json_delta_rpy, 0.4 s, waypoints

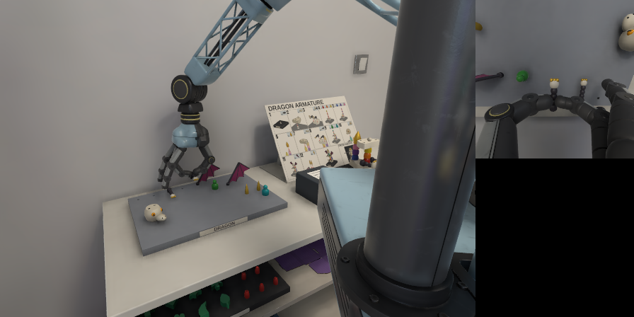R 520 590 74, -4 6 -100, -61 79 7, 3, tips 0 -16 158, 30 95 176, 0 10 161, -30 95 176. Camera -233 291 409, 93 17 -34, 17 -98 -4

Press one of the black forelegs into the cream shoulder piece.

{"arm": {"position": {"x": 26.6, "y": -140.8, "z": 40.3}, "rotation": {"roll": -0.1, "pitch": 0.2, "yaw": 0.0}, "grip": 0.00, "thumb": {"thumb_x": 0.0, "thumb_y": 7.9, "thumb_z": -5.0}, "index": {"index_x": 0.0, "index_y": -0.2, "index_z": 0.1}, "middle": {"middle_x": 0.0, "middle_y": -14.0, "middle_z": -9.0}, "ring": {"ring_x": 0.0, "ring_y": -0.1, "ring_z": 0.1}}}
